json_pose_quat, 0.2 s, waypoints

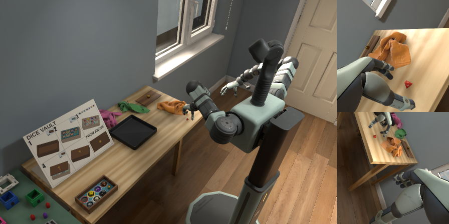R 438 -407 117, 0 2 -100, 73 68 2, 81, tips 13 -10 103, 18 89 104, 3 90 105, -11 90 102. L 515 -79 42, 0 0 -100, -100 6 0, 64, tips 15 2 105, 17 -84 106, 4 -65 103, -8 -34 55. Base. Camera -394 1059 1194, 55 -57 -62, -68 -73 8
{"right": {"position": [0.438, -0.407, 0.117], "rotation": [0.002, -0.398, -0.917, -0.011], "gripper": 0.081, "thumb": [0.013, -0.010, 0.103], "index": [0.018, 0.089, 0.104], "middle": [0.003, 0.090, 0.105], "ring": [-0.011, 0.090, 0.102]}, "left": {"position": [0.515, -0.079, 0.042], "rotation": [0.002, -0.685, 0.729, 0.000], "gripper": 0.064, "thumb": [0.015, 0.002, 0.105], "index": [0.017, -0.084, 0.106], "middle": [0.004, -0.065, 0.103], "ring": [-0.008, -0.034, 0.055]}, "base": [0.000, 0.000, 0.000]}

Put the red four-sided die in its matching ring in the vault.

{"left": {"gripper": 0.081, "thumb": [0.013, 0.010, 0.104], "index": [0.020, -0.089, 0.105], "middle": [0.006, -0.089, 0.105]}}
